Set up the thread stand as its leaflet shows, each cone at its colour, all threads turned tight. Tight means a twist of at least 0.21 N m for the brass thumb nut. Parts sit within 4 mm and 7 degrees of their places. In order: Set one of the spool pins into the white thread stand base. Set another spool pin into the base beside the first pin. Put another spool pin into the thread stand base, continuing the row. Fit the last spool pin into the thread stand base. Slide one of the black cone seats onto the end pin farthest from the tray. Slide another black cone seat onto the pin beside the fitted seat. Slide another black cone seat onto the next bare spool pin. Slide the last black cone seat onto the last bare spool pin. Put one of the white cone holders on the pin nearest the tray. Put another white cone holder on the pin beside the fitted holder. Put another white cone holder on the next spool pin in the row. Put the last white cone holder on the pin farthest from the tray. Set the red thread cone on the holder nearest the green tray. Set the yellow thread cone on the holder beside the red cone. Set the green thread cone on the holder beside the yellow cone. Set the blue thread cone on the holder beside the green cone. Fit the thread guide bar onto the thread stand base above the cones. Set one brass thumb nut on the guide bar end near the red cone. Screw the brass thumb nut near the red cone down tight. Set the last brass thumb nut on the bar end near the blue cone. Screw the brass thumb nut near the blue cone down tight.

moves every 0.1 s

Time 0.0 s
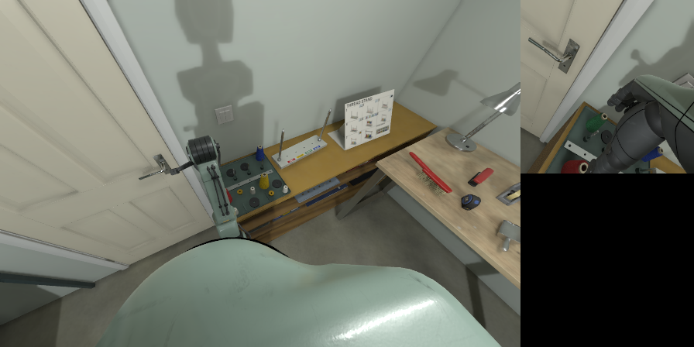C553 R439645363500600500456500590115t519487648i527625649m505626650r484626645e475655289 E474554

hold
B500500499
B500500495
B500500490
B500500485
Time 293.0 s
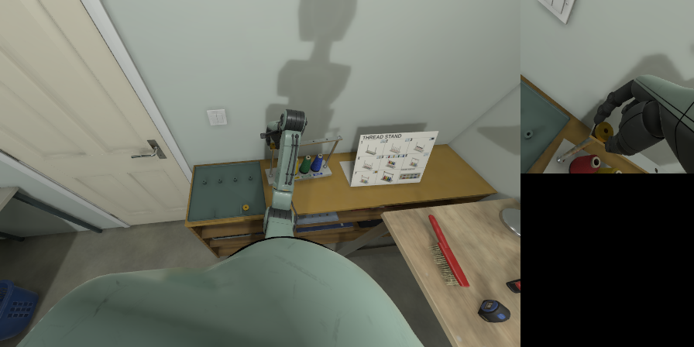C553 R512646403499600503480497598001t502543648i537571650m508553584r487550574e513644308 E524554

Rt509503500i495495498
Rt510503499i494496498
Rt511503499i492496498
Rt512504498i491496497
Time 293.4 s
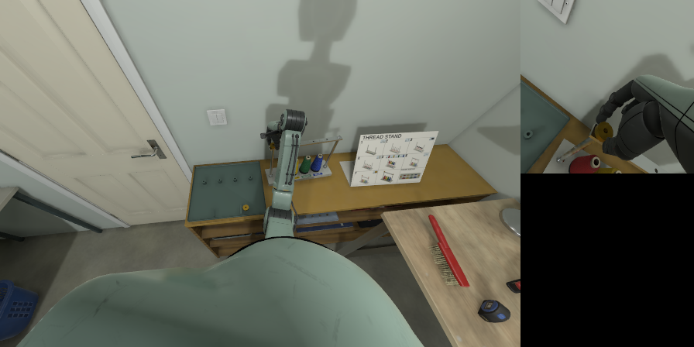C553 R513646403499600503480497598006t506538648i533575650m508553584r487550574e513644308 E524554

Rt513505498i491495497
Rt513506498i493494498
Rt511508498i495493498
Rt505499500i496501500
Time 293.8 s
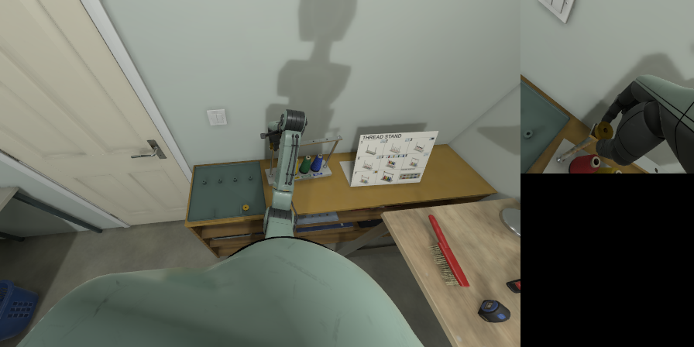C553 R513646403499600503480497598013t517534648i523579650m508553584r487550574e513644308 E524554

Rt503497500i498503500
Rt501495500i499505500
Rt498497500i504503500
Rt490500500i511500500
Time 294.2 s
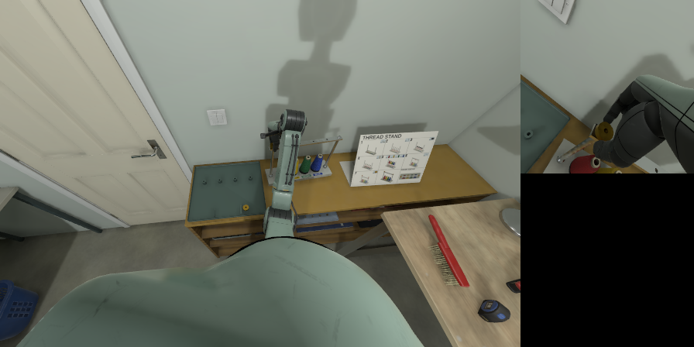C553 R512646403499600503480497598019t519530648i521583650m508553584r487550574e513644308 E524554

Rt483506500i516495500
Rt483510500i516491500
Rt490510499i509491499
Rt499510499i501491499
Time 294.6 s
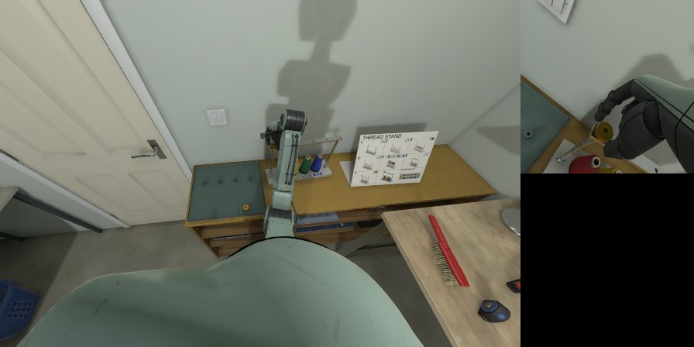C553 R512646403499600503480497598008t500538649i540576650m508553584r487550574e513644308 E524554

Rt506510499i495490498
Rt508509499i494491498
Rt508505500i495494499
Rt508504500i495495499
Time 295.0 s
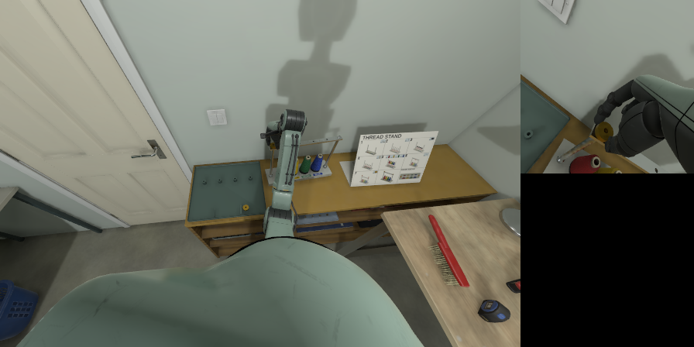C553 R512646403499600503480497598001t502542648i537572650m508553584r487550574e513644308 E524554

Rt510503500i494496498
Rt511503499i493496498
Rt512504498i492496497
Rt513505498i492495498
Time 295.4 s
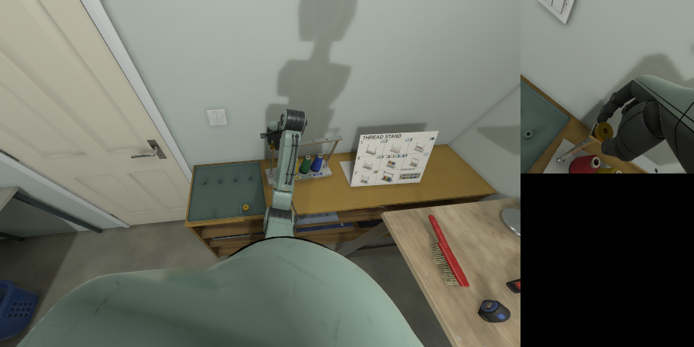C553 R512646403499600503480497598008t508537648i531576650m508553584r487550574e513644308 E524554

Rt512506498i492494498
Rt511507498i494493498
Rt509509498i496492498
Rt504498500i498502500
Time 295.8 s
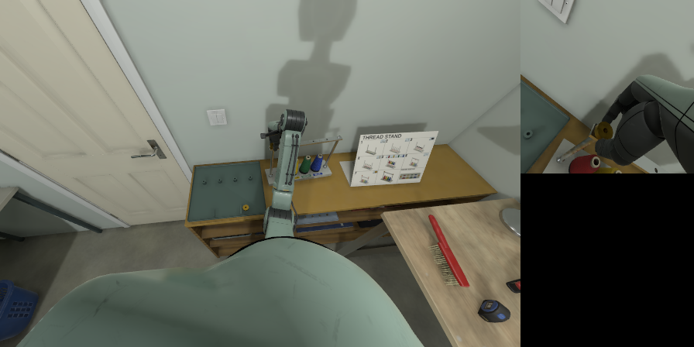C553 R513646403499600503480497598013t518534649i522579650m508553584r487550574e513644308 E524554

Rt502496500i499505500
Rt499496500i501505500
Rt492498500i507502500
Rt485503500i514497500
